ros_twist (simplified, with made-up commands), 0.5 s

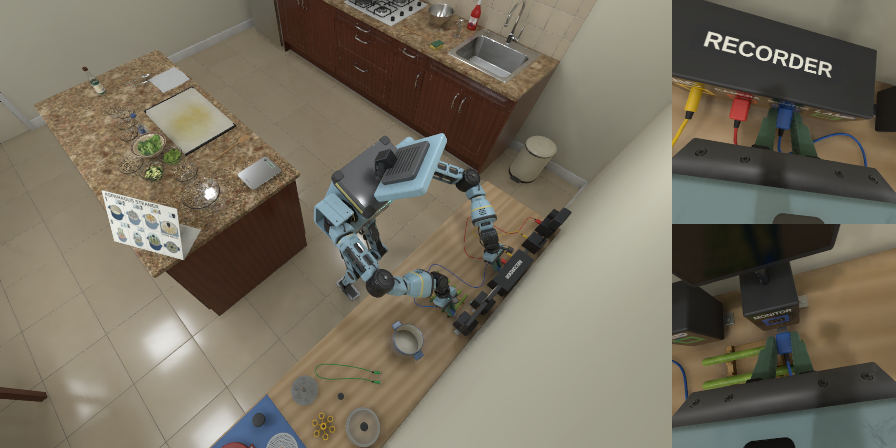R 648 -62 54, 64 0 -77, 0 -100 0, 20. L 672 300 50, 58 0 -81, 0 -100 0, 20. Base. Camera 623 -769 1643, -39 35 -85, 69 72 -2

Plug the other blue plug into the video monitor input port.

right_twist: {linear: {x: 0.009, y: 0.007, z: -0.005}, angular: {x: 0.00, y: 0.00, z: 0.00}}
right_gripper: {position: 0.000}
left_twist: {linear: {x: -0.003, y: 0.000, z: 0.000}, angular: {x: 0.00, y: 0.00, z: 0.00}}
left_gripper: {position: 0.000}
cmd_vel: {linear: {x: 0.000, y: 0.000}, angular: {z: 0.000}}
